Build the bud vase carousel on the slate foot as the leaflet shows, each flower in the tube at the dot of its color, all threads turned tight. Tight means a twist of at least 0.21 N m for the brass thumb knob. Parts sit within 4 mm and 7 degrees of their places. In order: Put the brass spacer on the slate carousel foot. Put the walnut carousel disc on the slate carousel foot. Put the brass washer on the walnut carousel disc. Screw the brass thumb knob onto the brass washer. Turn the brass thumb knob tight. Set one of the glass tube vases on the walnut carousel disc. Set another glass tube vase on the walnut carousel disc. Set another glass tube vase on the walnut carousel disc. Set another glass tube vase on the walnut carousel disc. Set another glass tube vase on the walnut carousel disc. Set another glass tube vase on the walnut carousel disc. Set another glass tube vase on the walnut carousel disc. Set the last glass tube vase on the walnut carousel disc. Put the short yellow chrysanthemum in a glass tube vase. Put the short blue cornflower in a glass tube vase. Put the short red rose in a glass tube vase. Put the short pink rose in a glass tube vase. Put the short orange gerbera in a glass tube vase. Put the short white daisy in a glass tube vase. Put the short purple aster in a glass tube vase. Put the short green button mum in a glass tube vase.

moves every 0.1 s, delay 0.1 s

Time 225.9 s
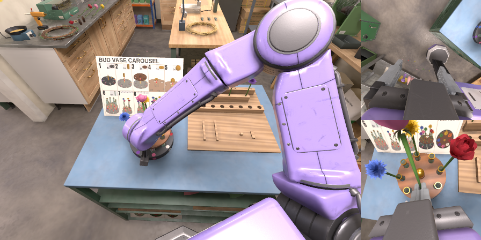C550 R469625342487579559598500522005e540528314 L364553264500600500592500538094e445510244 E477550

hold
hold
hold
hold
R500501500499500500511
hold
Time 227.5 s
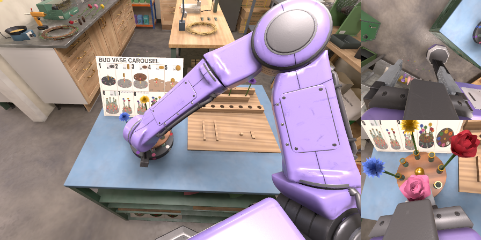C550 R469626342487580559598500522016e540529314 L364553264500600500592500538094e445510244 E477550

hold
hold
hold
R500500500500500500503
hold
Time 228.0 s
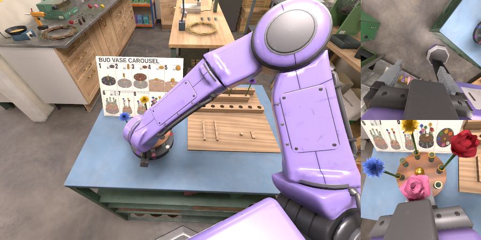C550 R469626342487580559598500522017e540529314 L364553264500600500592500538094e445510244 E477550

R501500497
R504499484e500497496
R507496469e499491491
R510485457e503482483
R514474457499501500500e512477479
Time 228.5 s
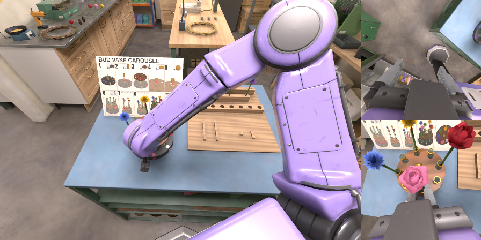C550 R470625336487580559598500522019e540527313 L364553264500600500592500538094e445510244 E477550

R526469476496504499500e531480485
R540471500493508498500e550488494
R552481520491510498500e562498502
R559491530491511499500e567507505
R562498533491510499500e568513505
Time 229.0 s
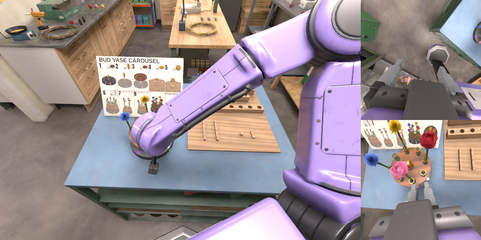C550 R483615332492583555599500515019e553521309 L364553264500600500592500538094e445510244 E477550

R563500534491510499500e567518503
R563501533490510499500e566521499
R563502534490511499500e564525496
R564503534490511499500e560528493
R564503535491511500500e557530490
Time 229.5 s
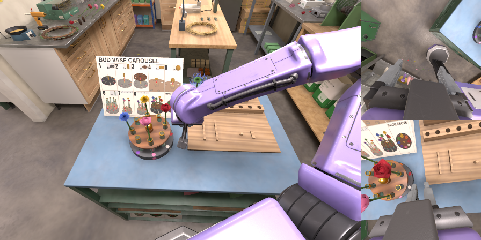C550 R507615345499590544600500501019e579528310 L364553264500600500592500538094e444510244 E477550

R564503534491511500500e553531488
R564503534491511500500e548533487
R563503533491510500500
R561503533491510501500e536533488
R554503529492509501500e531536491
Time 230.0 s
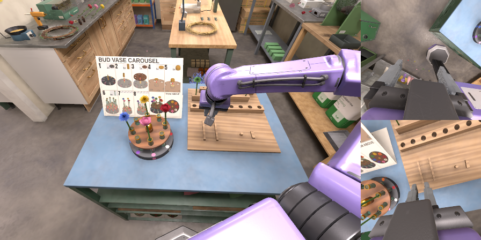C550 R531616359504594533599501487019e600540305 L364553264500600500592500538094e444510244 E477550

R545502524493507500500e524535495
R530502515496505500500e516527497
Re508516499
R507501503
hold
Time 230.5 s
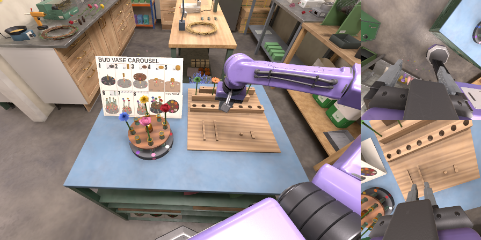C550 R544617366505597526598501479019e609552303 L364553264500600500592500538094e444510244 E477550

hold
hold
hold
R499501500
R496504500499499502500
R493508501498497503500e498498502
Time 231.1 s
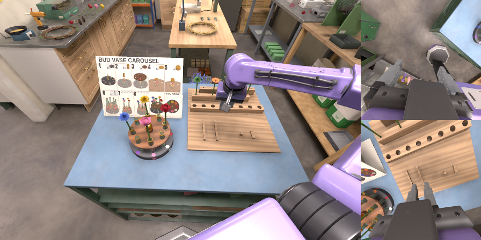C550 R545617366505597526598500479019e609553303 L364553264500600500592500538094e444510244 E477550

R489512503498496506500e497498503
R486517505498495508500e495496504
R482521507498493511500e494496505
R479523509499492513500e493496506
R477525512501491514500e494497506
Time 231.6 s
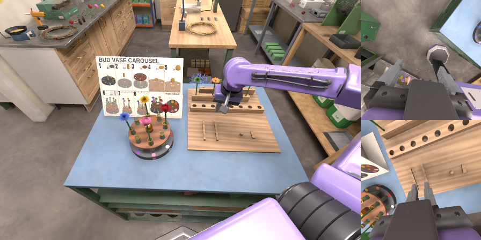C550 R540622367496597523598507484019e607551304 L364553264500600500592500538094e444510244 E477550

R477526516504490516500e492497507
R477526521507490517500e491497508
R480525526510490517500e490496509
R483523531514490517500e489497510
R487521535517490516500e488497511
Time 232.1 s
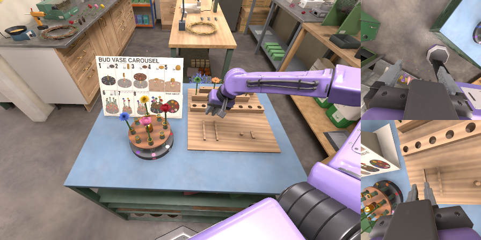C550 R531632374473593525596528498019e604550308 L364553264500600500592500538094e444510244 E477550

R493518539521491514500e487498511
R499513542525492512500e487498511
R506509545529493509500e486498511
R512504545532494507500e485497511
R518499544533495504500e485499512
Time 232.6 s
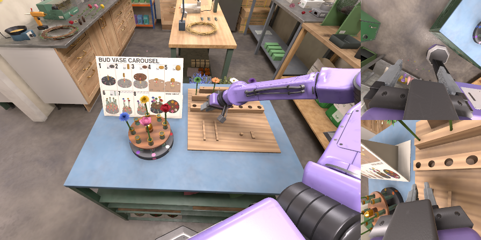C550 R528639388453577543588543519019e599549312 L364553264500600500592500538094e445510244 E477550

R523494542534496501500e484499512
R526490539534498499500e484499511
R529487535534499497500e484500511
R530484531532500496500e485500510
R529483525530501494500e486501510
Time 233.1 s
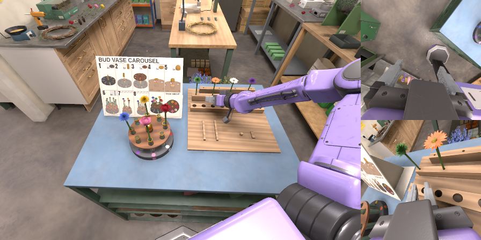C550 R536637405448550569586531541019e593549316 L364553264500600500592500538094e444510244 E477550

R527482521527501494500e488502509
R525483517524502494500e489502508
R522484513521502495500e491502506
R517486509517502496500e493502505
R514489507513502497500e495502504
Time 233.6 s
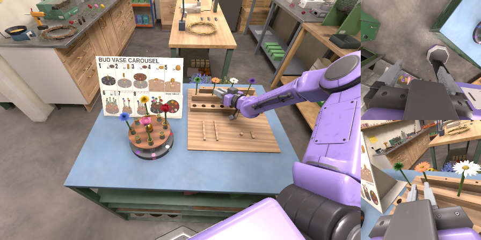C550 R547631413452526584587509548019e589549319 L364553264500600500592500538094e444510244 E477550

R509492504509501498500
R505496502
hold
hold
hold
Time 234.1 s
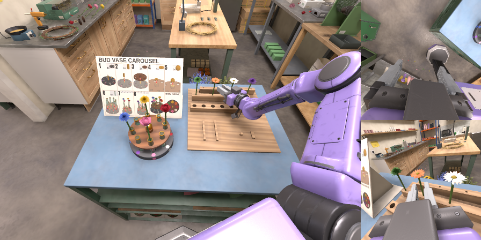C550 R550628415454517587588500547019e588550320 L364553264500600500592500538094e444510244 E477550

R493502512
R487505523500501499500
R483506530
R484506529
R488504520
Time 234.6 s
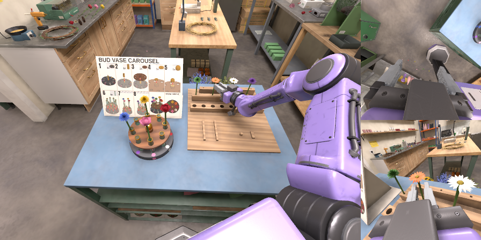C550 R547630421454517587589499547019e584552323 L364553264500600500592500538094e444510244 E477550

hold
hold
R500500501499500500487
hold
hold
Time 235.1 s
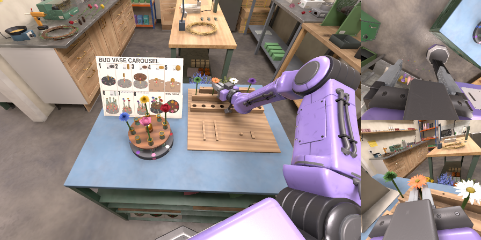C550 R545630425454518587589500546005e580555326 L364553264500600500592500538094e444510244 E477550

hold
R500500500
R500500500501500500500
hold
hold
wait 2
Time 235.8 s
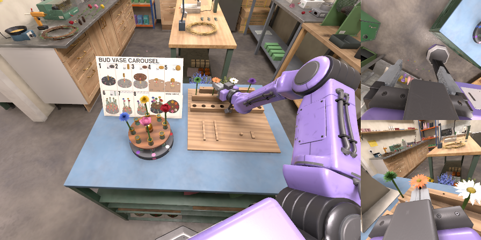C550 R545630425454518587589500546005e580555326 L364553264500600500592500538094e445510244 E477550

hold
R501489500
R501478500
R500469500
R499464499500499500500
R492463494500495500500
R482463488500489500500
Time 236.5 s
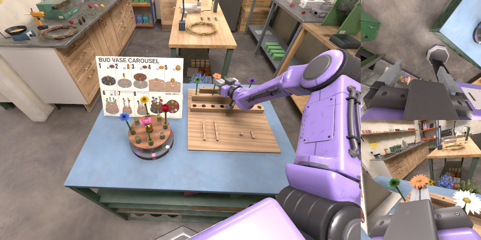C550 R545623425454518587588500547006e581549323 L364553264500600500592500538094e445510244 E477550

R467469477500483500500
R454475468500478500500
R445481461499476501500e502486490
R441485457499474501500
R439487455499474501500
